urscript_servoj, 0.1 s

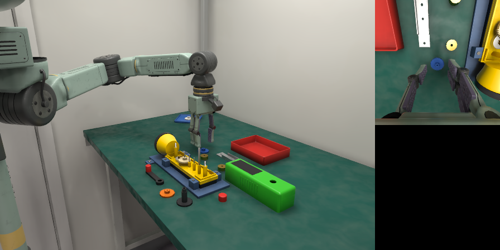R joints -25 96 84 105 83 94 27, 658 -227 46, 0 -1 -100, -95 30 0, 48. Torso joints 601. Base. Camera -29 -739 376, 73 61 -31, 64 -77 -2
servoj([-0.4434, 1.6742, 1.4639, 1.8361, 1.4413, 1.6404, 0.4769])
rq_move(153)
set_torso([0.601])
set_base([0.000, 0.000, 0.0000])

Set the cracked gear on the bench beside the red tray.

servoj([-0.4356, 1.7373, 1.3880, 1.8407, 1.3579, 1.6941, 0.4457])
set_base([0.000, 0.000, 0.0001])
